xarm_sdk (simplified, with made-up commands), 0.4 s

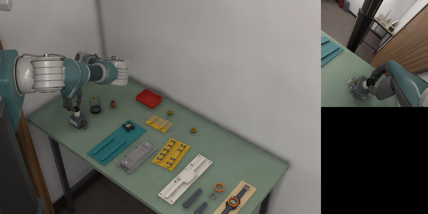R 453 -149 901, 0 0 -100, -71 70 1, 15, tips 15 31 124, 24 61 125, 6 62 125, -10 40 59, -21 40 53. Base. Camera -1029 -466 2241, 73 -3 -68, -6 -100 -2
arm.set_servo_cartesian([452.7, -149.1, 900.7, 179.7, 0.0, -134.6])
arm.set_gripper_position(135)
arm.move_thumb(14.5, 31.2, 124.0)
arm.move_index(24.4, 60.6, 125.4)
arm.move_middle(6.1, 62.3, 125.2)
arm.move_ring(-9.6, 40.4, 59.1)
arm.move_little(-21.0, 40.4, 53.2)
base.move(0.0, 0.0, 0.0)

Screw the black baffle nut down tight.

arm.set_servo_cartesian([453.5, -151.8, 900.2, 179.5, 0.3, -187.3])
arm.set_gripper_position(3)
arm.move_thumb(17.4, 49.4, 118.0)
arm.move_index(22.7, 51.1, 122.3)
arm.move_middle(5.7, 51.9, 120.4)
arm.move_ring(-10.0, 41.3, 56.3)
arm.move_little(-21.5, 41.6, 50.7)
base.move(0.1, -0.1, 0.0)
